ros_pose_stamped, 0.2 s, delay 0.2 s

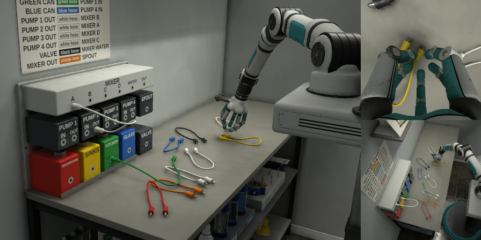R 567 -519 61, 31 -4 -95, -40 -91 -10, 32, tips 0 -24 147, 23 -8 147, 14 19 147, -14 20 146, -23 -7 147. Base. Camera -115 1213 641, 46 -84 -29, -87 -49 3
pose: {position: {x: 0.5669, y: -0.5187, z: 0.0609}, orientation: {x: -0.964, y: 0.211, z: -0.158, w: 0.015}}
gripper: {position: 0.0322}
thumb: {thumb_x: 0.0000, thumb_y: -0.0241, thumb_z: 0.1468}
index: {index_x: 0.0233, index_y: -0.0076, index_z: 0.1468}
middle: {middle_x: 0.0139, middle_y: 0.0194, middle_z: 0.1468}
ring: {ring_x: -0.0142, ring_y: 0.0198, ring_z: 0.1464}
little: {little_x: -0.0234, little_y: -0.0074, little_z: 0.1470}
base: {forward: 0.0000, left: 0.0000, turn_left: 0.000}

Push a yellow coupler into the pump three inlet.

pose: {position: {x: 0.5727, y: -0.5203, z: 0.0227}, orientation: {x: -0.964, y: 0.211, z: -0.158, w: 0.015}}
gripper: {position: 0.0323}
index: {index_x: 0.0236, index_y: -0.0078, index_z: 0.1469}
middle: {middle_x: 0.0141, middle_y: 0.0202, middle_z: 0.1472}
ring: {ring_x: -0.0143, ring_y: 0.0195, ring_z: 0.1472}
little: {little_x: -0.0235, little_y: -0.0071, little_z: 0.1474}
base: {forward: 0.0001, left: 0.0001, turn_left: 0.000}
